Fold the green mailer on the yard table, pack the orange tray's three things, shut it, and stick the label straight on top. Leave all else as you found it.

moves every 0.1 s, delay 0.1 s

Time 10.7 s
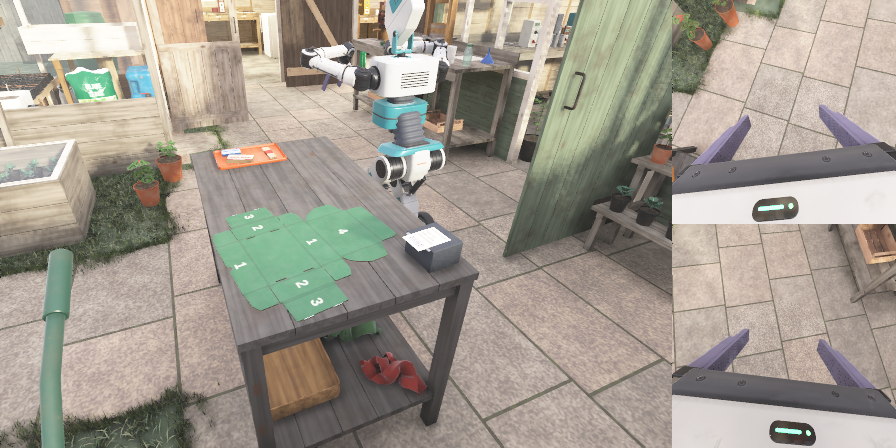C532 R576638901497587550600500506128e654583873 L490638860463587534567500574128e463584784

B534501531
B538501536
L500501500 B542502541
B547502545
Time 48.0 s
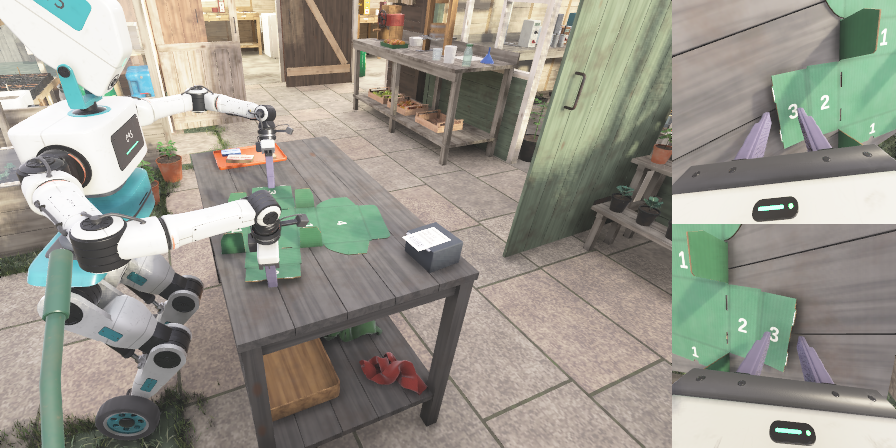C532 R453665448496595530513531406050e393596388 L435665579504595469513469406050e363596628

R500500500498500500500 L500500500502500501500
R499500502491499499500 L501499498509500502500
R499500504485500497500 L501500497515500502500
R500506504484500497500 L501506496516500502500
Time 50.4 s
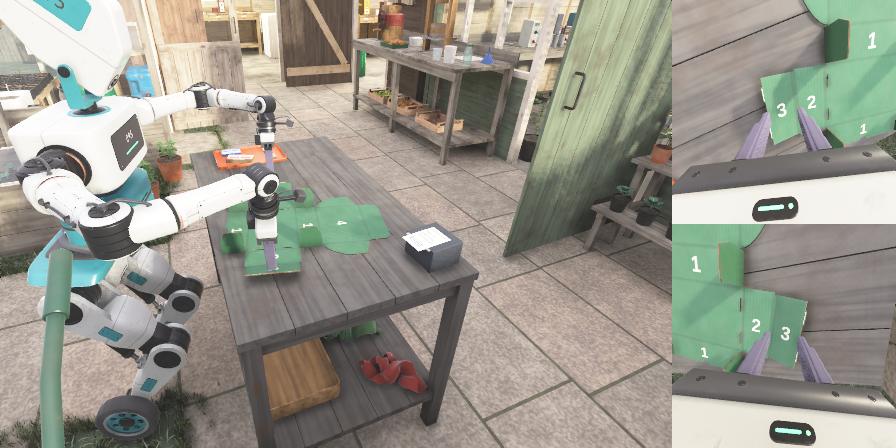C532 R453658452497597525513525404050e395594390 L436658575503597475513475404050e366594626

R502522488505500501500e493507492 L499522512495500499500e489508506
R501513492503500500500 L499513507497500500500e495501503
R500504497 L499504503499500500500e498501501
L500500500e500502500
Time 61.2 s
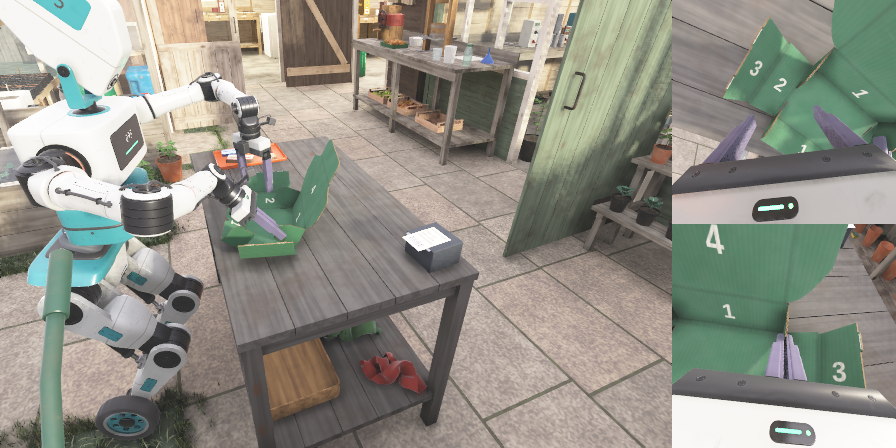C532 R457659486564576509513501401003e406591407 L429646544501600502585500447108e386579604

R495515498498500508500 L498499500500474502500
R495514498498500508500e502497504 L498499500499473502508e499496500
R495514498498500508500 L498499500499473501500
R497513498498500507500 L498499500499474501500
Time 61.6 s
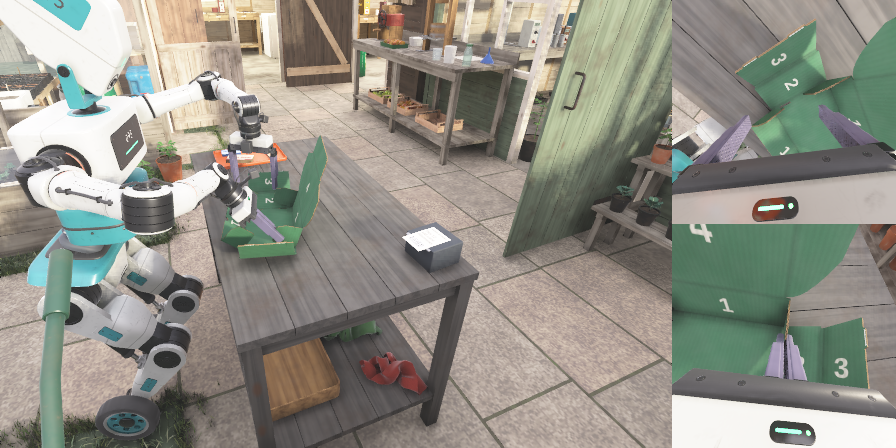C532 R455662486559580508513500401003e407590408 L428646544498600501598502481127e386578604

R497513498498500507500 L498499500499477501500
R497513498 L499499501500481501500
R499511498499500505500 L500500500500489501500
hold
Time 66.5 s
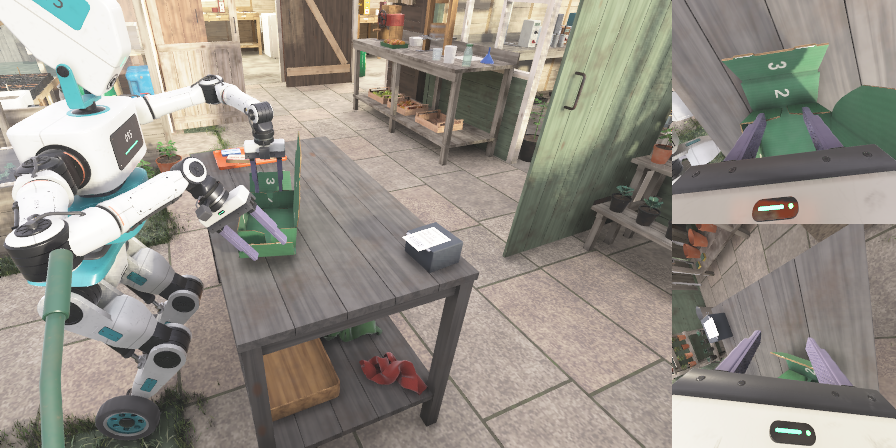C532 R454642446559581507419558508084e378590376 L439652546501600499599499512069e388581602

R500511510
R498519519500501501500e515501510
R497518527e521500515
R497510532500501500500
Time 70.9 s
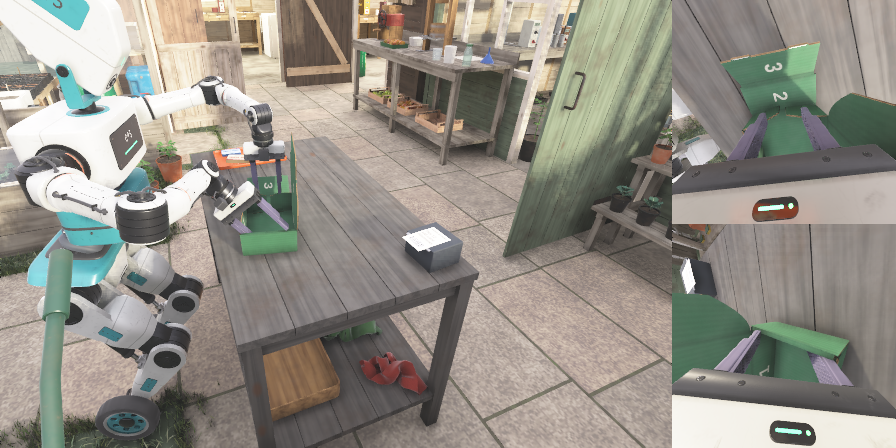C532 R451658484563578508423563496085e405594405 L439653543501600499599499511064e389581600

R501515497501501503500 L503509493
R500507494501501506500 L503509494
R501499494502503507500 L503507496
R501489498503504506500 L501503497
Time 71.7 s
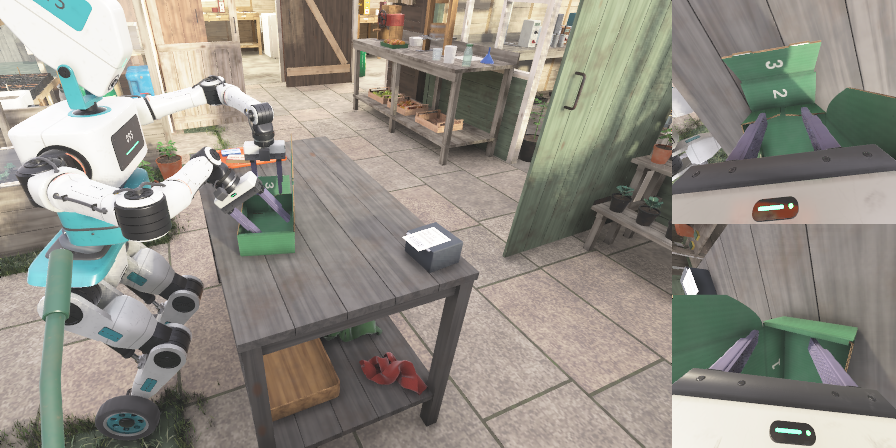C532 R451647486557582509418557502093e405589405 L439649541500600500599500511065e390579598

R495479498491483504500 L500476503501500498500
R494495496487477505500e496487495 L499477507501499495500
R493502495486475505494e496489495 L498483512501497491500
R493502495486475505500 L497489516501497489500
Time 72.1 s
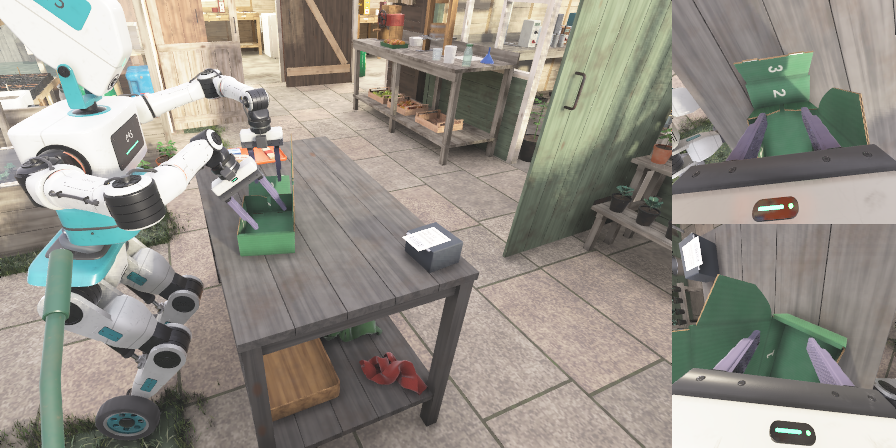C532 R449642485549586511418550472081e404584404 L439640543506600501599494512065e388575599

R493502495486475505494 L496492517501497488500
R493503494486475506500 L496492517501496487506
R492503494486475506494 L496493517501496487500
R493502494486474505500 L497493518501497488500e479494520
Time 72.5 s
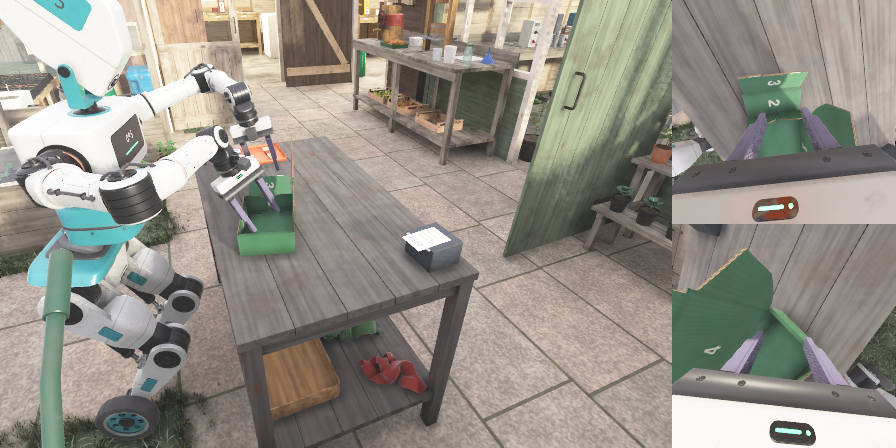C532 R445643482536593508436531430069e403580404 L438635551528596503594472518065e378573612

R495503495487473505494 L497494520501496488500e479496519
R497505497488473504500 L497494521501496488510
R499508498490473503494 L499496525501497490500
R501509499491473503500 L500498528500497491500
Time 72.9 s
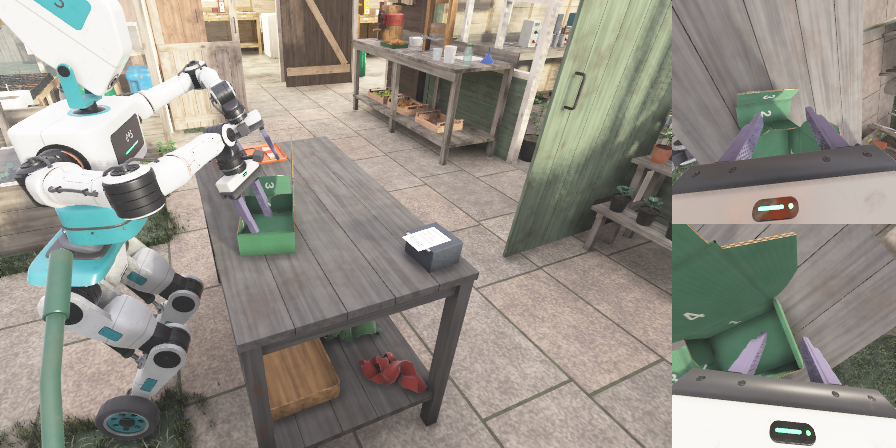C532 R444645481528596504464515408057e404579405 L437633559543590506588457522080e371572619

R501508500491472503494 L501500529499496492500
R501509500491473503500 L502501530499497493500
R503515499492478503494 L502503529500497493500
R504522500495485502500 L502506527500497493505
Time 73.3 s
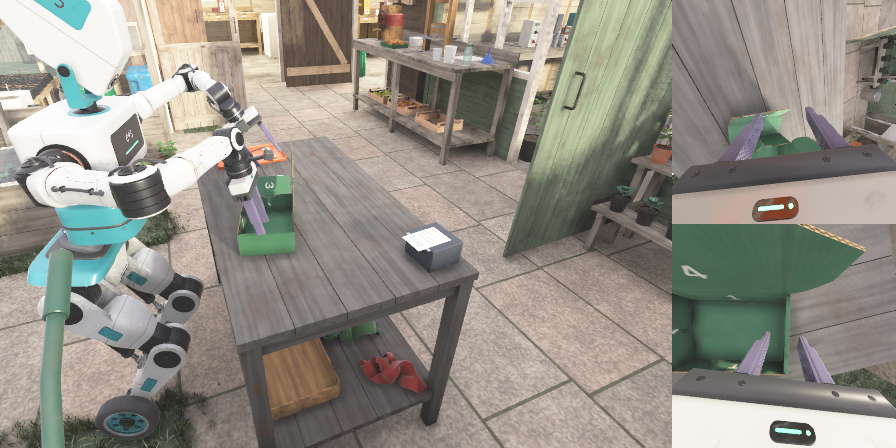C532 R444649480522598502503501400045e405580407 L437633572553584507580447526080e360576628

R505527501498492500494 L501512520500498496500
R506527501 L500518512500499498500
R504518500500500500494 L500520505
L500517502
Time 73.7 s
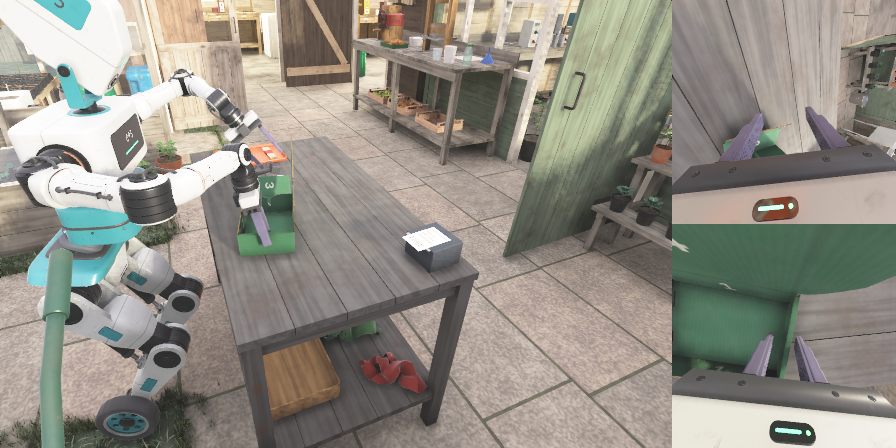C532 R446660480521598501514498401033e407585410 L438639580558581508577442528080e352582633

R500500500500500500494 L500509501
hold
R500500500500500500494
hold
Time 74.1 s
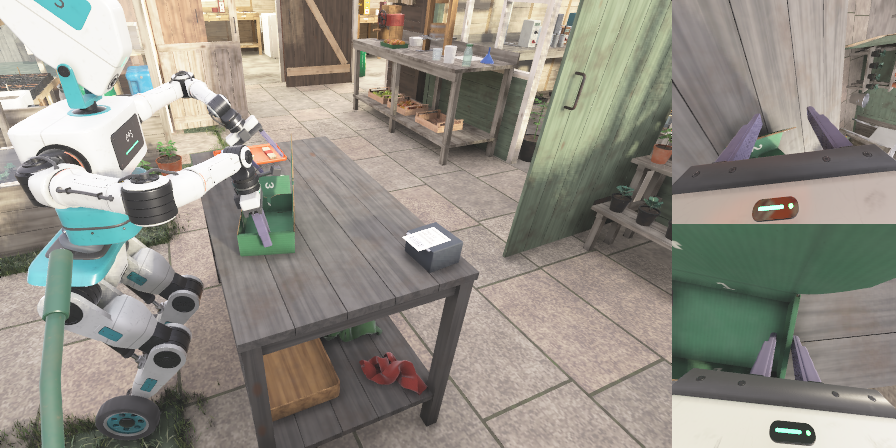C532 R446660480521598500514497401021e407586410 L438642580558581508576442529085e352584633

R500500500500500500494
hold
R500500500500500500494
hold
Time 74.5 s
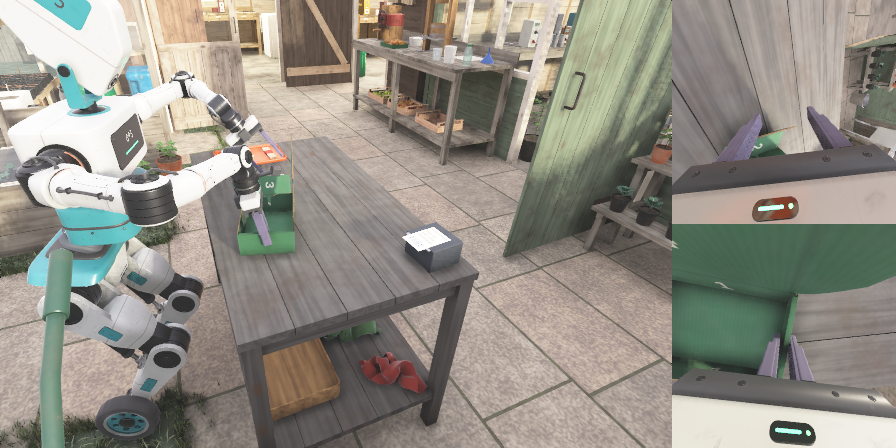C532 R446660480521598500514498401010e407586410 L438642580558581508576442529085e352584633

R500500500500500500497
L501503499
L503513493500501500500
L506522486500503500500e513502495
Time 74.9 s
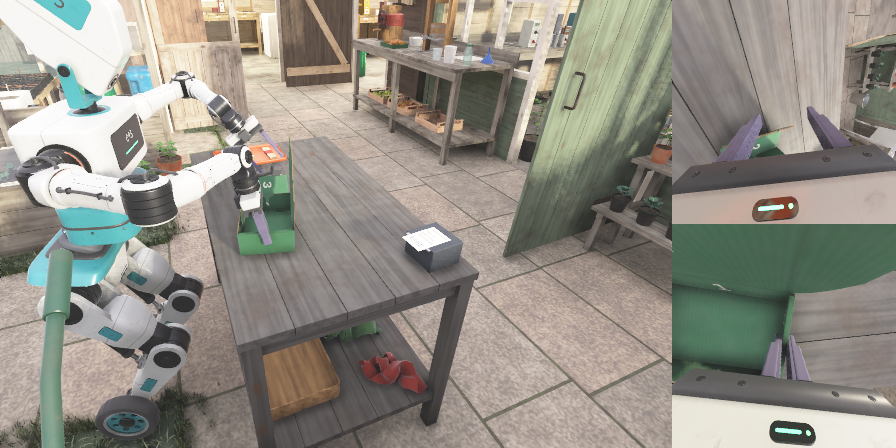C532 R446660481521598501514498401009e407586410 L438643580558581508576442528085e352584633

R500500500499500500497 L507519476
L506510470500502500500
L504501470
L503494474
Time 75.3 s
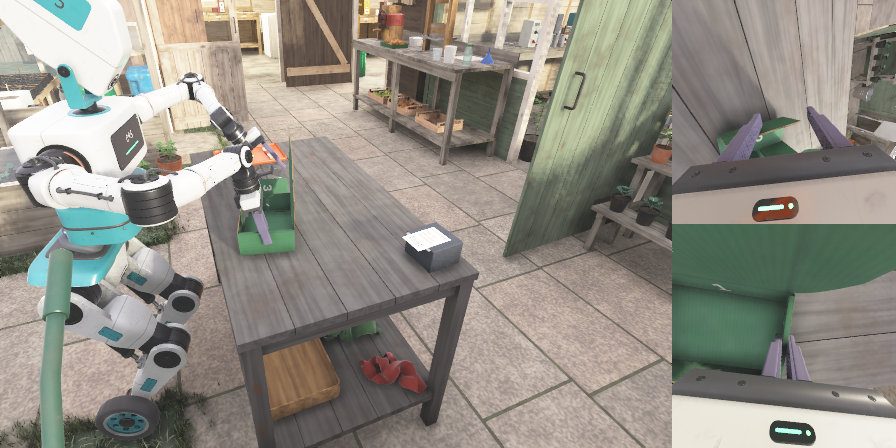C532 R447660481521598501514498401009e407586410 L441650569558581506578442525084e361584629

L503487476
L503483477
L503483473e519486483
L504486469
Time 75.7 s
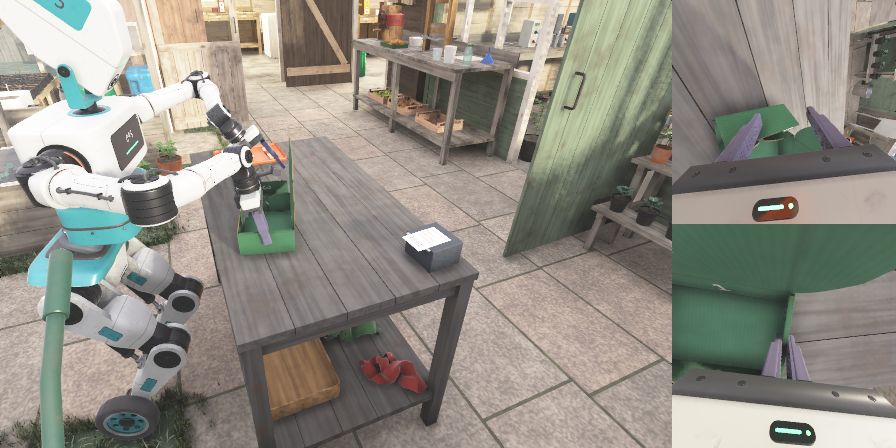C532 R447660480521598501514498401009e407586410 L442643558558581506578442526084e370581622

L504491469
R500501500 L503496471
L503500474
L503503475
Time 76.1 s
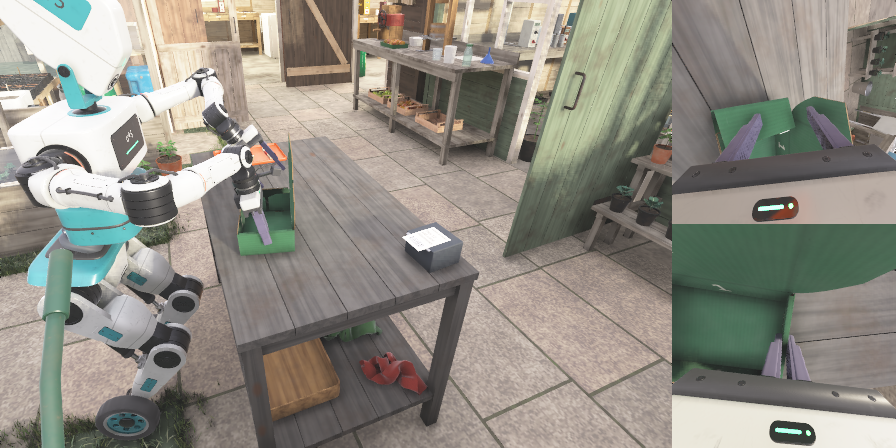C532 R446660480520598501514498401009e407586410 L443640545558581507578442525084e379577613

L503506475
L503508474
L503511478
L502515483
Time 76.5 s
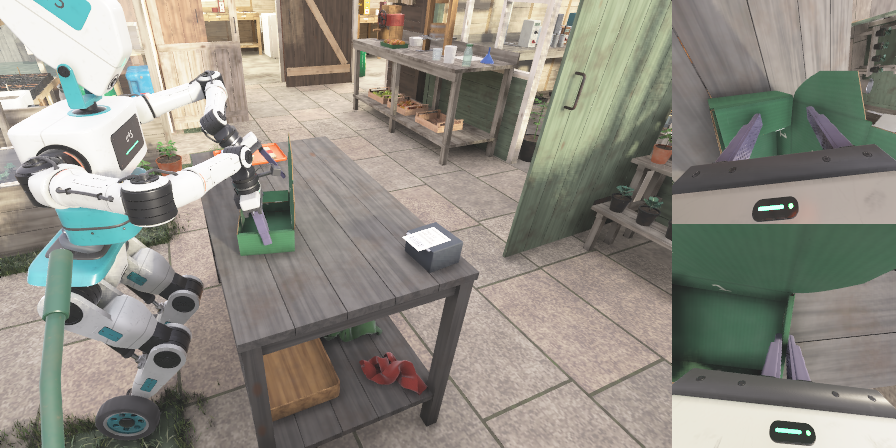C532 R446660480520598501514498401009e407586410 L445642534558581507577442525084e387577603

L501518490e507506490
L500518496
L500516502499499499500
L500515506
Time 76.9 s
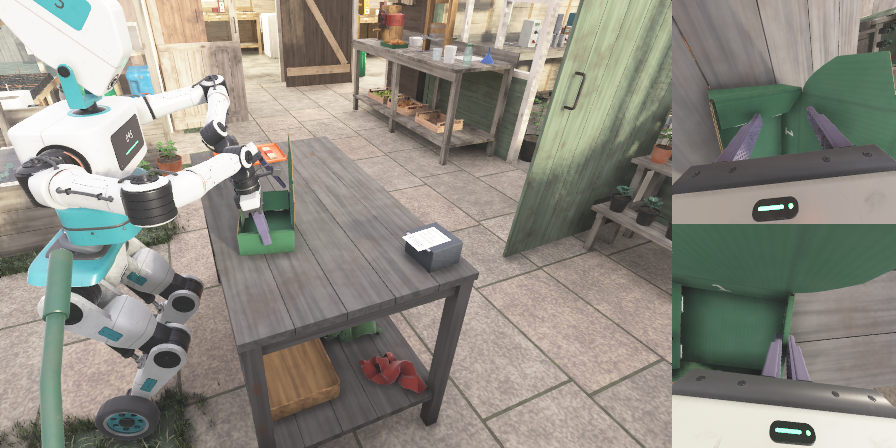C532 R446660480520598501514498401009e407586410 L445649530558581506577442526084e390580598

L499512511498498500500
L499510514497496500500
L499508517497495500500
L499506518497495499500
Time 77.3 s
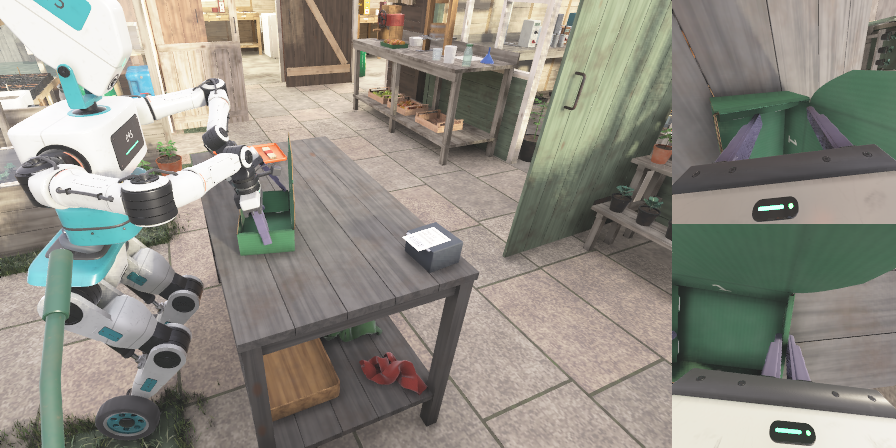C532 R446660481520598501514498401009e407586410 L444654535558581506576443532084e388584603

L498506519498496500500
L498508519499497500500
L499509516502499500500
L500510511505502501500
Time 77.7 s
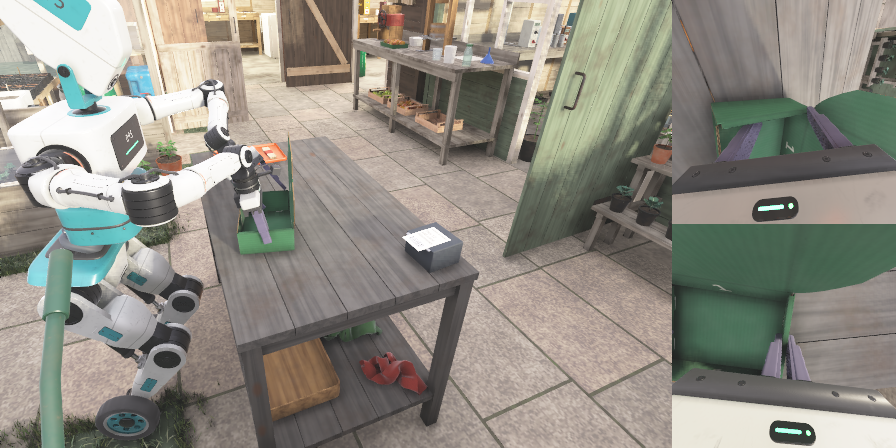C532 R446660482520598502514499401009e407586410 L444656540559581504574444538085e385586608

L500512509506504501500
L499513509507505501500
L499516511508507502500
L498518512509508503500
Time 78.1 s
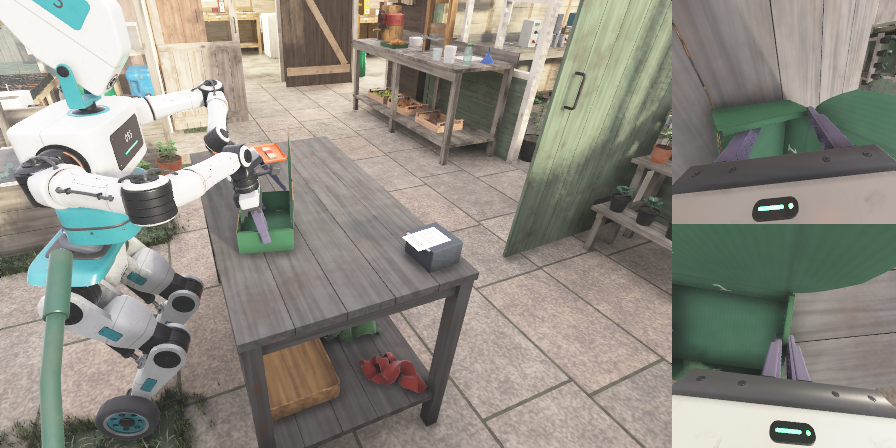C532 R445660482520598502514499401009e407586410 L444657540560580505575442531085e385586608

R504502494498500499500 L498520513509509503500
L498521515508511503500
L497522517509512503500
R507501491498500499504 L496522517509511503500e494500508
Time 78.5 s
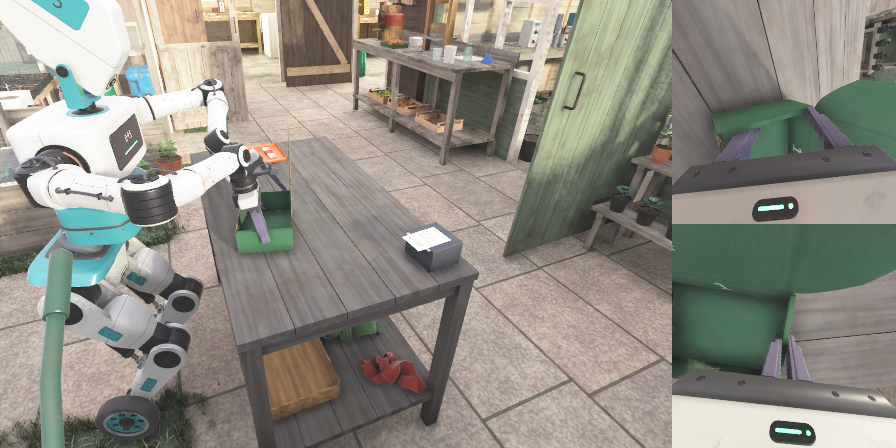C532 R445660483520598502514499401009e408586411 L444657541561579506577440520086e385585607

L496522516508509504500
L496522517
hold
L496522518505506504500
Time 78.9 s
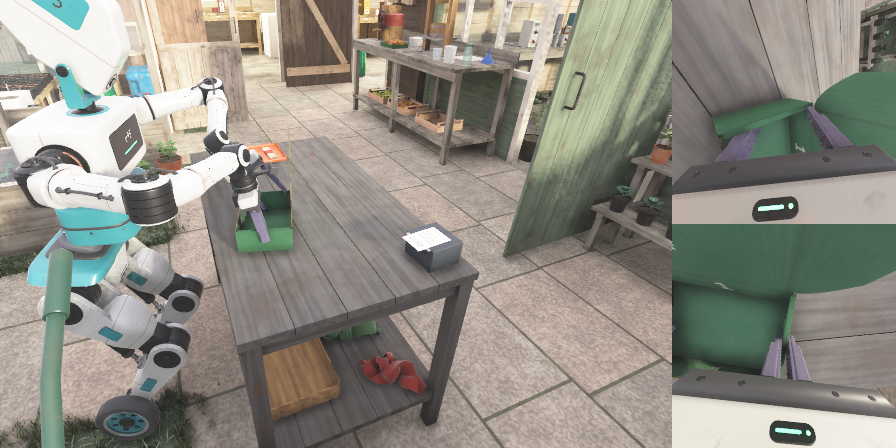C532 R445660483520598503514500401009e408586411 L444658540561579506578439516085e385584607

hold
hold
R501501501500500500500
hold
R503501498
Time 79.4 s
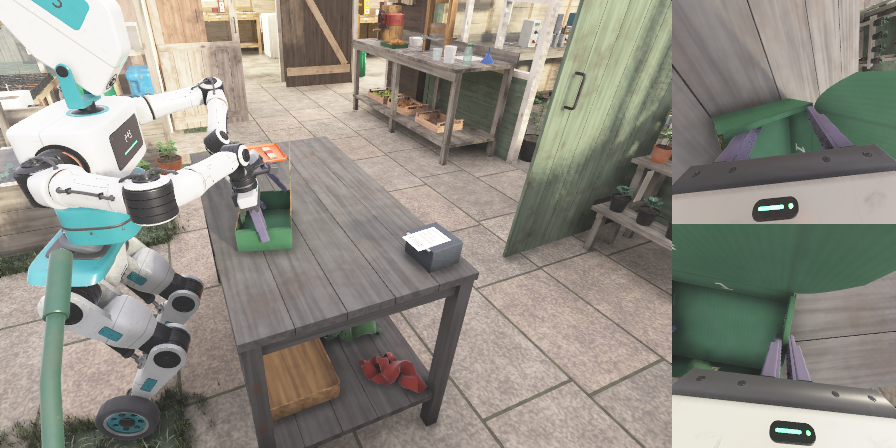C532 R444660484520598503513500401010e408586412 L444658542561579506578439515085e385584608

hold
hold
R501501501500500500500
hold
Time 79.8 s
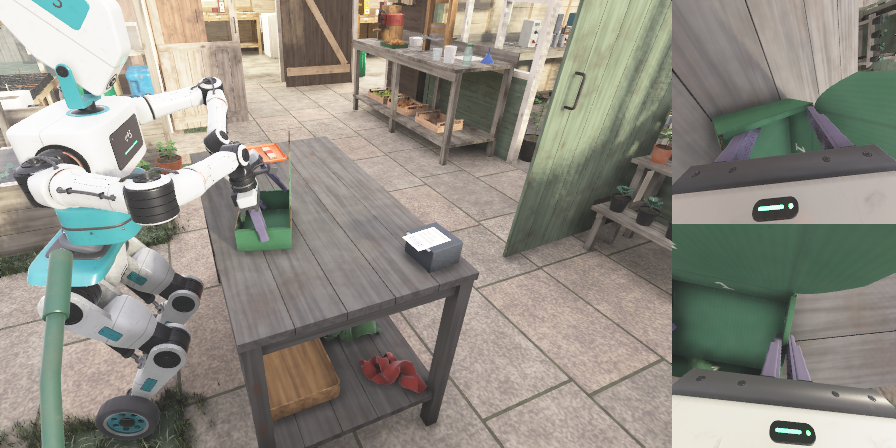C532 R444660485520598503513500401009e408586412 L444658542561579506578439514085e385584608

hold
hold
R501501501500500500500
hold
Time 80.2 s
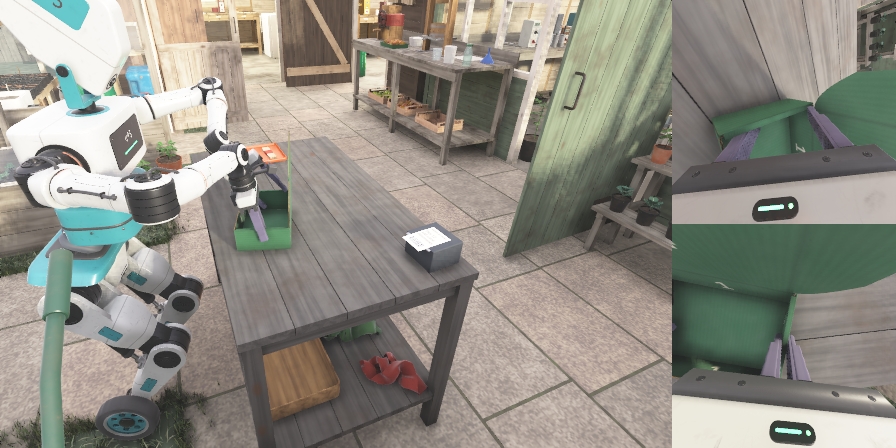C532 R443660485520598503512500401009e408587412 L444658542562578506577438513086e384584608

hold
hold
R503501499500499501526 L497521505501501505500
R504500498 L498521500500499504500
R507496491499498500500 L499521496499499504500
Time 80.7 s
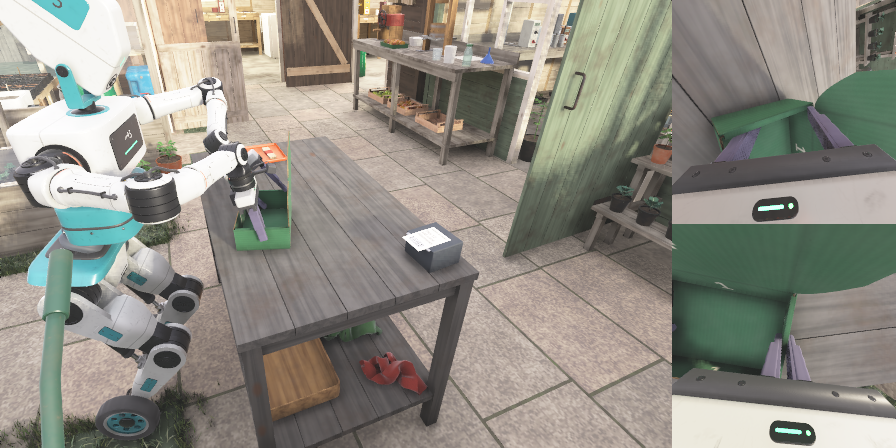C532 R443660485520598502511500401009e408587413 L444658543563577506576437513086e384585609

R506490485498498499500 L499519494497499505507
R501485489498499500500 L495513498497498507500
R496484498 L492505500497498509500
R492481501500501500500 L490498501496497509500
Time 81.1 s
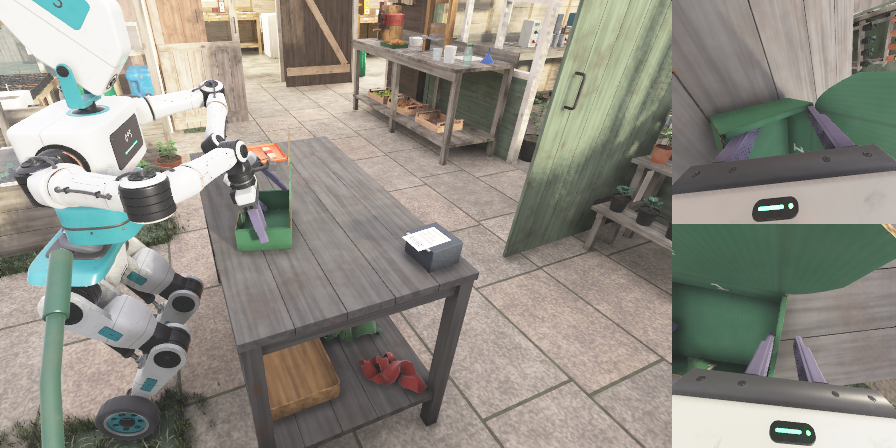C532 R444656482521598500513498401036e407584410 L445658541565576507574435517087e385586607

R490478501500503500500 L494489498496496506500
R492479499500505501500 L498480494497496503500
R495481495501507501507 L500475493497497502500
R498485491502510501500 L497469503498496504500
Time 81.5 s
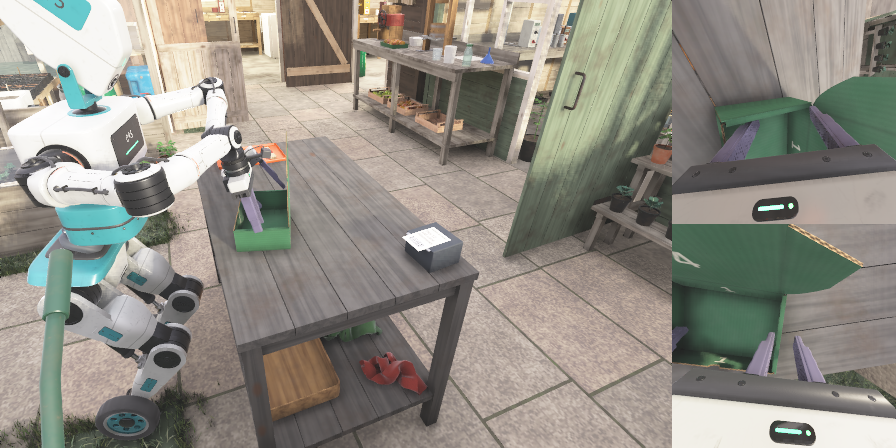C532 R441647482521598500508498400035e406580409 L442654540559581507577441524094e385583607

R501488488502511501500 L492466517498494508494
R502490487502511501500 L484477536497489515500e480484519
R502490488502511501500 L477491552496485522500e474491526
R502490488502511501500 L474496557495484524500
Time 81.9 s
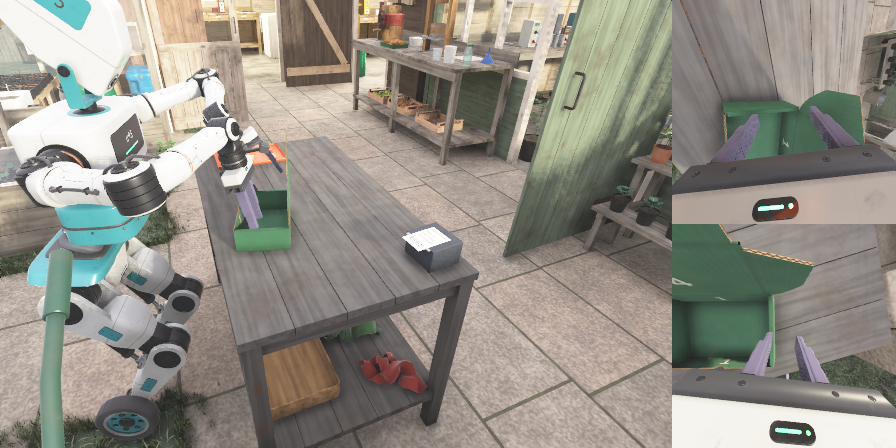C532 R440641477519598500492501400042e404578406 L438641548547588509581453535093e380576612

R503490487502511501500 L474496557495483524500
R502490487502511501500 L473496558495483522500
R502490487502512501500 L472496559496482519500
R502490488502512501500 L473497560497481514500
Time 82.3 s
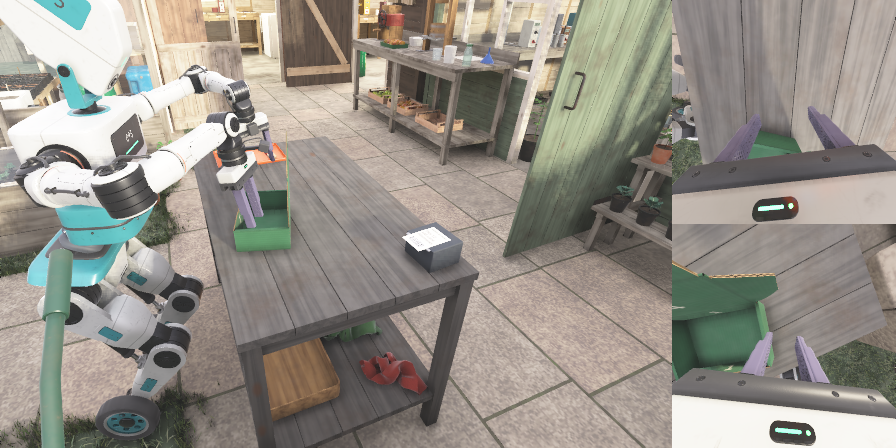C532 R441636471518598500476504403042e401577402 L427639573511599508580486558088e368577623

R502490487502511501500 L474498560498481510497
R503490487502511501500 L474500560500481505497e463505519
R503490487502511501506 L474500560501481502497
R502490487502511501500e494494494 L475500560501481501497
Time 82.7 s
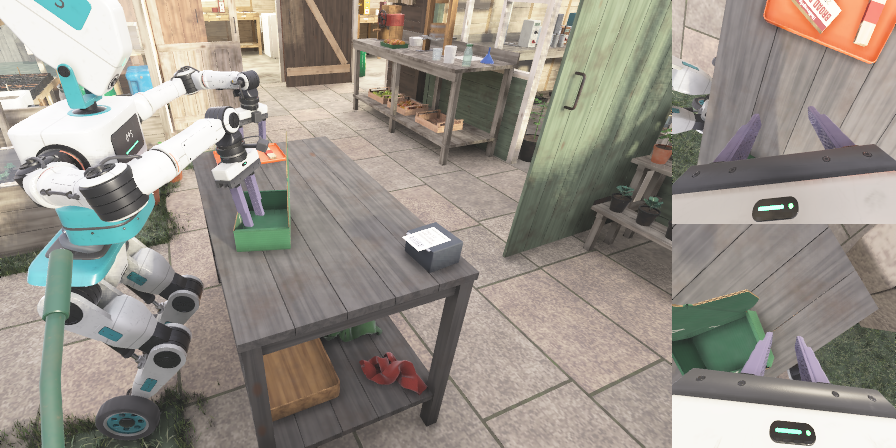C532 R442632465517599500459507409042e399576398 L416638600494600504561500579088e354580632

R502490488502511501500 L475502560501481500500
R502490488502511501500 L475506560501481500500
R502490488502510501500 L476511558501481500500
R502491490502509501500 L477519556501482501500
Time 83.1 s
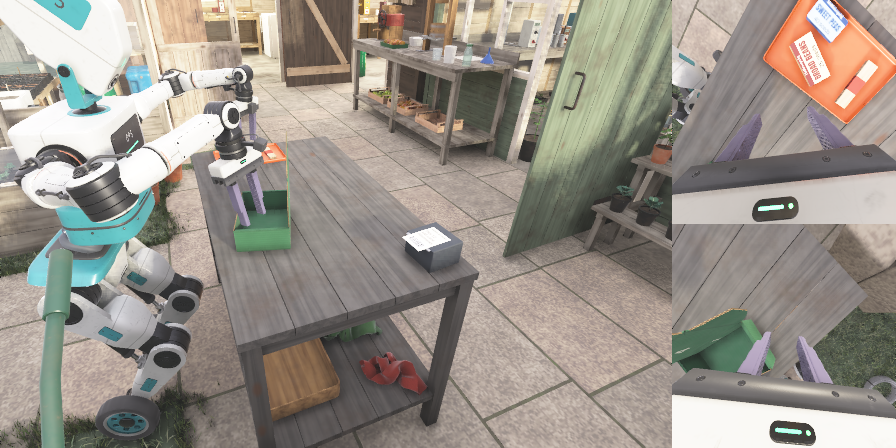C532 R443626459515599501442510419048e395574395 L403640630492600502532501595085e334586638

R502493491501508501500 L478525553501483501497
R502494492501507501500 L481525545501486500500
R501495494501506501500 L485521535501489500500
R500498496 L492512519501494500500
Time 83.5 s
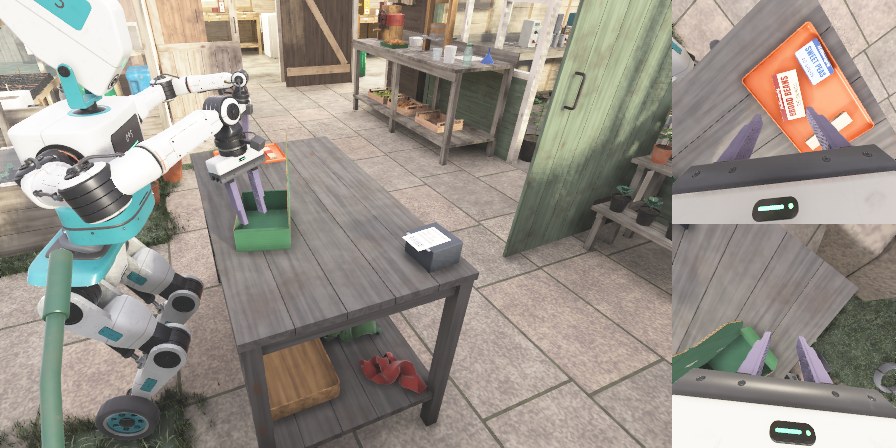C532 R444623455514599502433510427048e394573393 L394650651491600500509501600082e326590639

L498504506
hold
hold
hold
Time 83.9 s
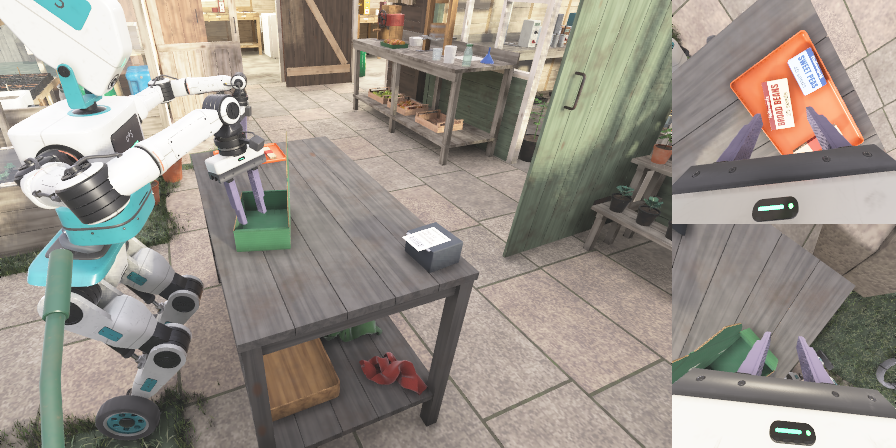C532 R444623455513599502432510428048e394573393 L393652655491600500505500600082e326590639

hold
hold
L501499499
hold
hold
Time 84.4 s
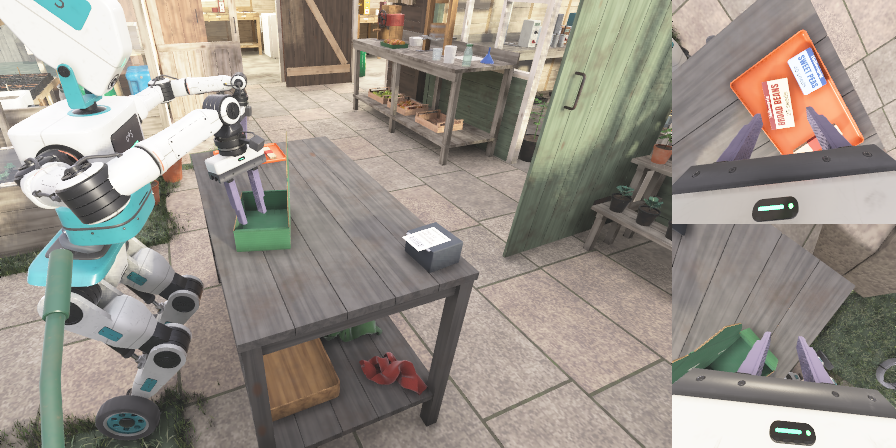C532 R444623455513599502432510428048e394573393 L393652654491600500506500600082e326590639

hold
L495512497500499500500
L491525494500498500497
L491530494
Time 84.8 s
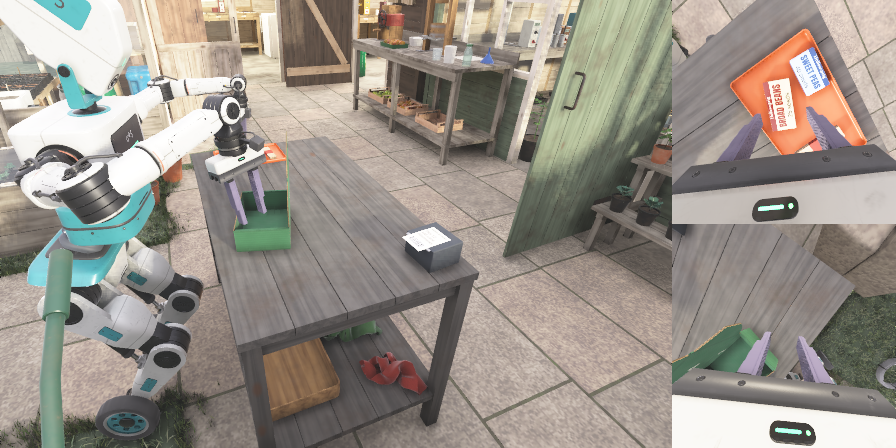C532 R444623455513599502432510428048e394573393 L392657653491600500504500600082e324591639

L494529496
L497525498
L499520500
L500511500
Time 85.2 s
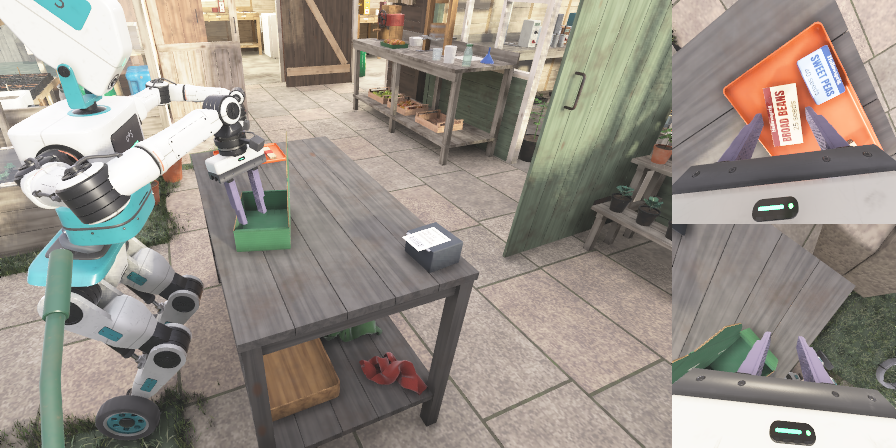C532 R444623455513599502432510428048e394573393 L390667652491600500504500600079e322592639

hold
L500500500
L500500500500499500496
hold
L500500500500500500500
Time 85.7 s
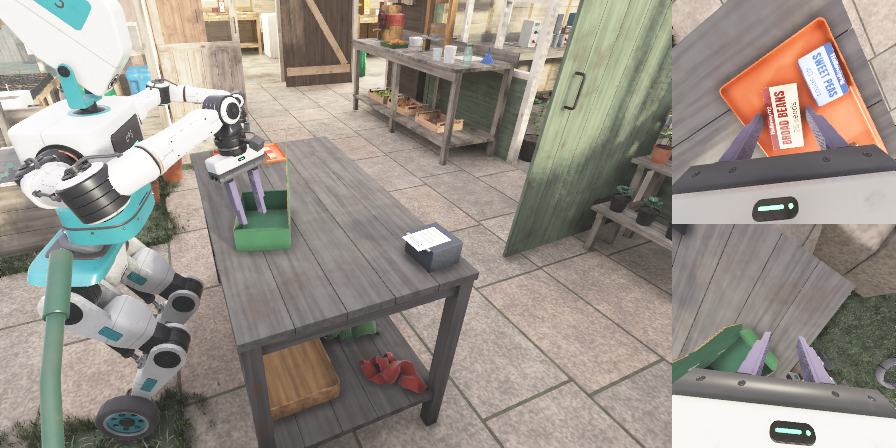C532 R444623455513599502432510428048e394573393 L390669652491600500503500600079e322593639

L500500500500500500496
hold
L500500500500500500496
hold
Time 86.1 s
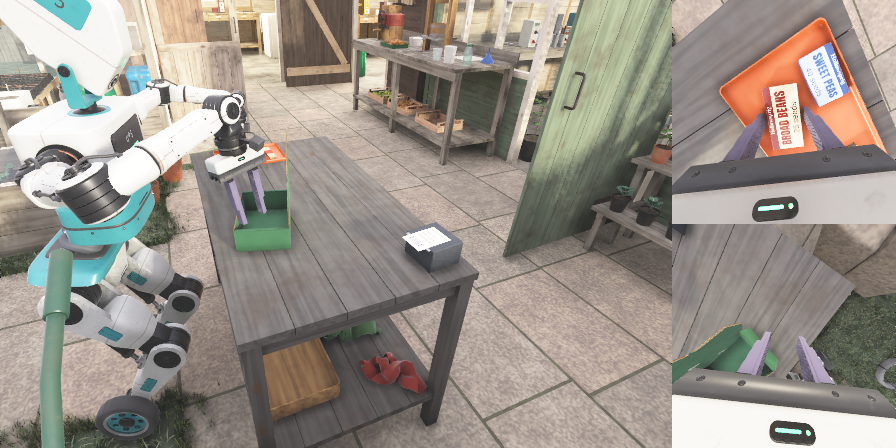C532 R444623455513599502432510428048e394573393 L390669652491600500503500600067e322593639

L500500500500500500496
hold
L500500500500500500496
hold
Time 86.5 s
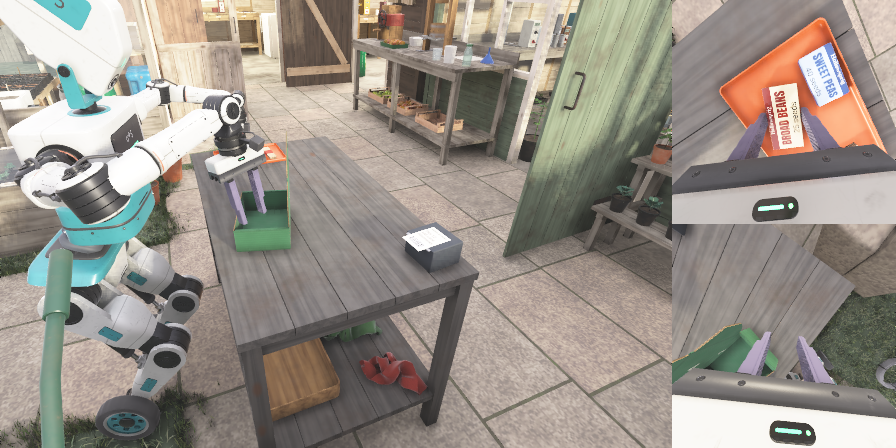C532 R444623455513599502432510428048e394573393 L390669652491600500503500600063e322593639

L500500500500500500496
hold
L500500500500500500496
hold
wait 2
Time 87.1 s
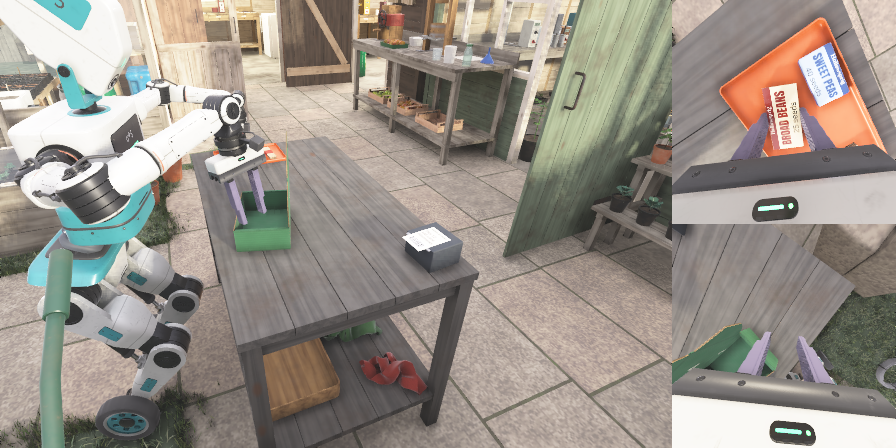C532 R444623455513599502432510428048e394573393 L390669652491600500503500600057e322593639

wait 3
L500482501
L500462499500501500500
L502452490500506500500
L506453480500512500500
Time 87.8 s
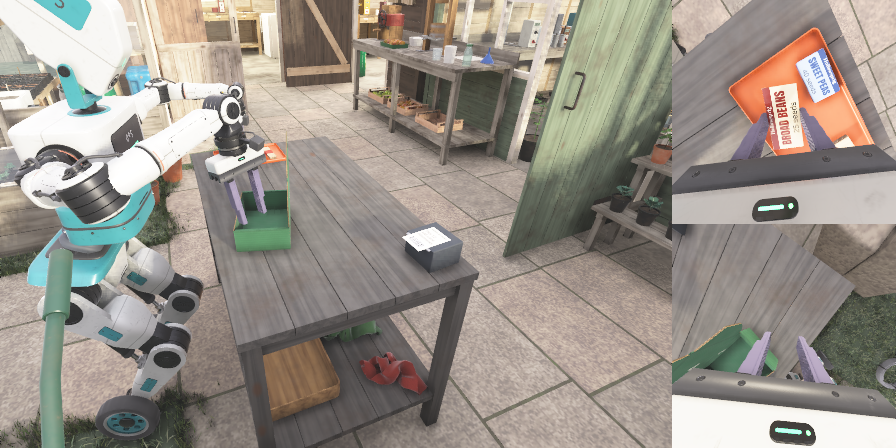C532 R444623455513599502432510428048e394573393 L390658651492600500505500600057e322592639

L511466468500519501500
L514481458500524501500
Re500500500 L515489453500527500500e516491499
L515491452499528500500
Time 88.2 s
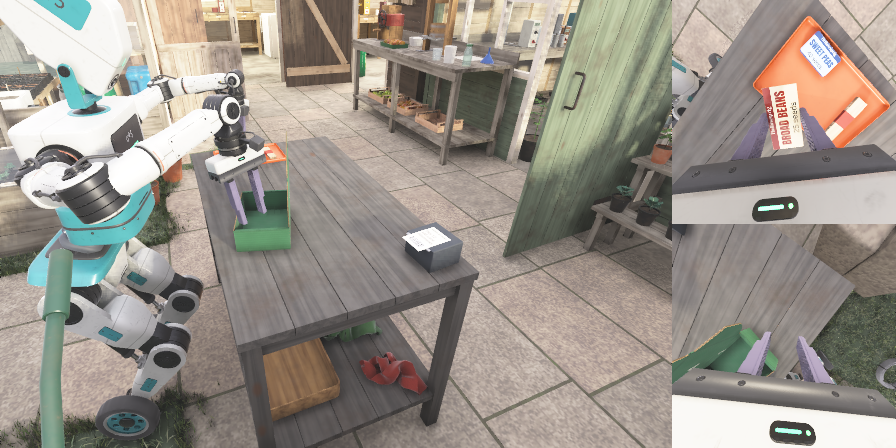C532 R444623455513599501432510428048e394573393 L396645633492600505540499591057e327589639

L515491452499528500500
L515493453499527501500
L515494453499527500500
L515496453499528500500
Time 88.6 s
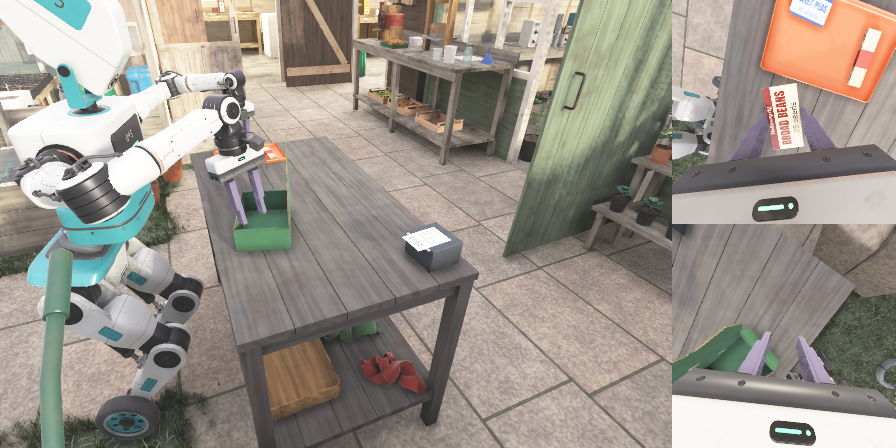C532 R444623455513599501432510428048e394573393 L402641612494600507575500566057e338585637

L515498453499528500500e528487492
L515500453499527500500
L515499453499527500500
L515500453499528500500
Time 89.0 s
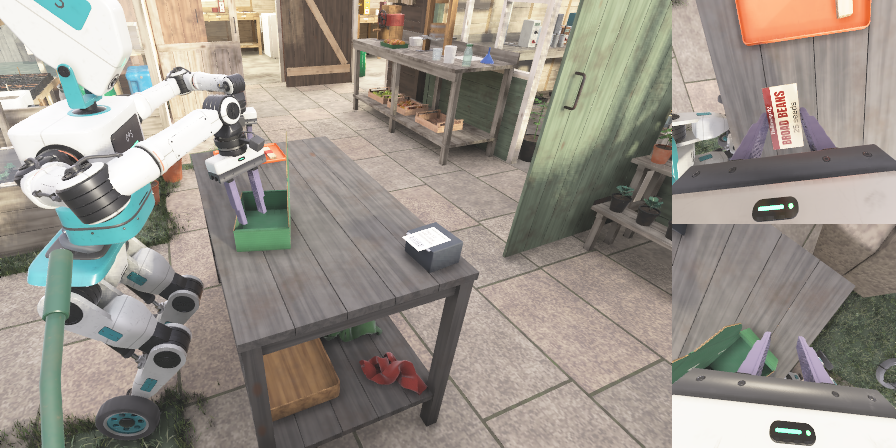C532 R444623455513599501432510428048e394573393 L407641594497600508594500534057e348581634

L515500453500528500500
L515500452500527499500
L516500452499527500500
L516500453499527500500e532492475
